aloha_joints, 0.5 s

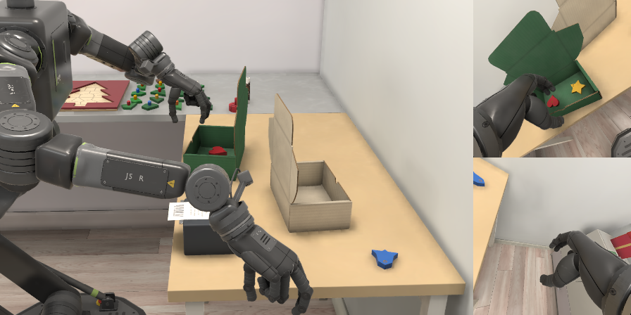R joints 58 73 -63 66 65 -45 30, 517 -635 875, 3 -2 -100, 87 -49 4, 65, tips 15 7 124, 24 87 126, 7 87 125, -10 40 66, -21 39 60. L joints 52 34 -59 135 30 -103 65, 386 89 938, 3 0 -100, -99 13 -3, 60, tips 15 -9 125, 24 -84 126, 6 -84 126, -10 -40 66, -21 -39 60. Torso joints 296. Base. Camera 386 -1365 1455, 8 91 -40, 100 -9 1
[0.915, 0.599, -1.027, 2.350, 0.528, -1.803, 1.141, 0.62, 0.015, -0.009, 0.125, 0.024, -0.084, 0.126, 0.006, -0.084, 0.126, -0.010, -0.040, 0.066, -0.021, -0.039, 0.060, 1.014, 1.269, -1.106, 1.159, 1.129, -0.786, 0.528, 0.68, 0.015, 0.007, 0.124, 0.024, 0.087, 0.126, 0.007, 0.087, 0.125, -0.010, 0.040, 0.066, -0.021, 0.039, 0.060, 0.296, 0.000, 0.000, 0.000]

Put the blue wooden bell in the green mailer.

[0.914, 0.602, -1.026, 2.351, 0.529, -1.801, 1.140, 0.62, 0.015, -0.009, 0.125, 0.024, -0.085, 0.126, 0.006, -0.083, 0.126, -0.010, -0.041, 0.066, -0.021, -0.039, 0.060, 1.014, 1.271, -1.106, 1.165, 1.124, -0.787, 0.534, 0.68, 0.015, 0.007, 0.124, 0.024, 0.087, 0.126, 0.007, 0.087, 0.125, -0.010, 0.040, 0.067, -0.021, 0.039, 0.059, 0.296, 0.010, -0.064, 0.287]
